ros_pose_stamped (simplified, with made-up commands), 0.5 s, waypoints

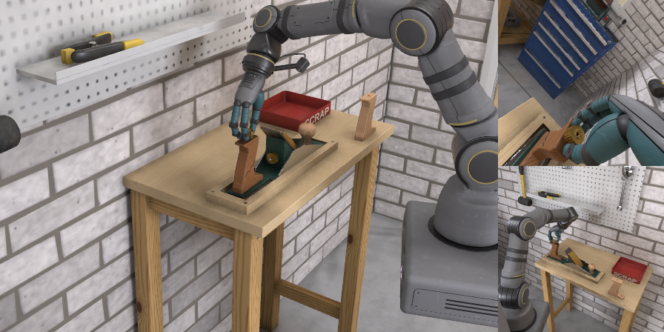R 502 -36 143, 0 0 -100, 33 94 0, 23, tips 12 22 104, 21 58 105, 5 58 105. Base. Camera 247 1173 669, 18 -88 -44, -98 -22 3
pose: {position: {x: 0.5017, y: -0.0356, z: 0.1427}, orientation: {x: 0.167, y: 0.986, z: -0.002, w: 0.001}}
gripper: {position: 0.0233}
thumb: {thumb_x: 0.0123, thumb_y: 0.0222, thumb_z: 0.1043}
index: {index_x: 0.0206, index_y: 0.0581, index_z: 0.1054}
middle: {middle_x: 0.0048, middle_y: 0.0580, middle_z: 0.1051}
base: {forward: 0.0000, left: 0.0000, turn_left: 0.000}

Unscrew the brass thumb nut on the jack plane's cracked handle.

pose: {position: {x: 0.5006, y: -0.0352, z: 0.1445}, orientation: {x: 0.674, y: 0.739, z: -0.003, w: -0.004}}
gripper: {position: 0.0304}
thumb: {thumb_x: 0.0126, thumb_y: 0.0179, thumb_z: 0.1043}
index: {index_x: 0.0206, index_y: 0.0613, index_z: 0.1054}
middle: {middle_x: 0.0048, middle_y: 0.0612, middle_z: 0.1052}
